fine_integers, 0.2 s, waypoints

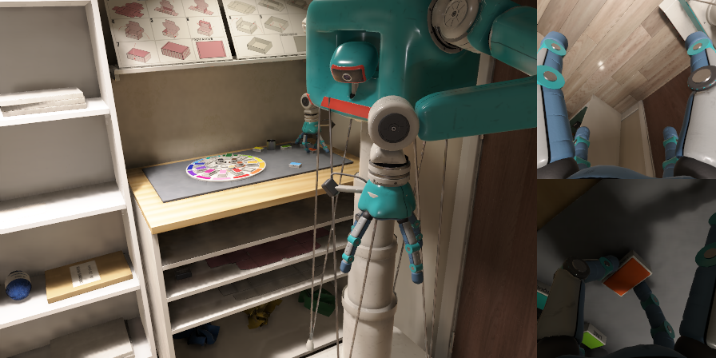R -176 -634 25, -1 0 -100, 97 24 -1, 25, tips 0 -19 124, 93 0 111, 0 20 124, -96 0 109. L 343 424 198, 0 0 -100, 0 -100 0, 126, tips 0 73 123, 73 0 123, 0 -73 123, -73 0 123. Base. Camera 753 869 550, -40 -85 -35, -90 44 -4
-17619,-63400,2460,-19398,-24671,135,2544,0,-1930,12377,9330,0,11115,0,1954,12386,-9592,0,10875,34329,42352,19817,-31414,-9,12,12610,0,7272,12312,7280,0,12308,0,-7280,12308,-7278,0,12309,0,0,0

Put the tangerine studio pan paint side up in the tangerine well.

-17584,-63403,2411,-19404,-24673,139,1044,0,-1613,12264,9480,0,10965,0,1454,12186,-9392,0,11075,34397,42350,19791,-31414,-8,13,12610,0,7274,12311,7282,0,12307,0,-7282,12307,-7282,0,12307,-68,-1,-1
